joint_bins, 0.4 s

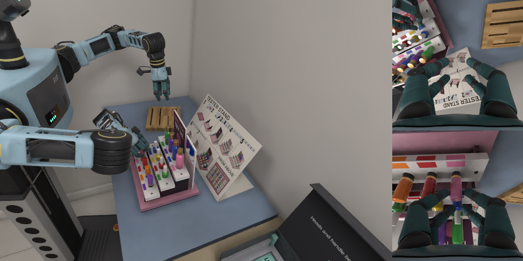R joints 85 5 -113 116 39 -79 17, 371 76 118, 54 18 -82, -29 96 2, 26, tips 18 -23 130, 19 19 131, -19 14 131, -19 -11 131. L joints 101 59 -87 115 94 -94 -39, 453 220 308, 15 -1 -99, 10 100 0, 30, tips 19 23 131, 19 -23 131, -19 -23 131, -19 22 131. Torso joints 810. Base. Camera 490 -622 767, 11 78 -61, 99 -9 7

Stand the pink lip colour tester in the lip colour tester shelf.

132 130 132 135 132 123 128 67 129 132 128 128 128 128 128 129 128 128 126 128 128 128 128 128 128 128 128 68 128 128 128 128 128 128 128 128 128 128 128 128 128 128 128 128
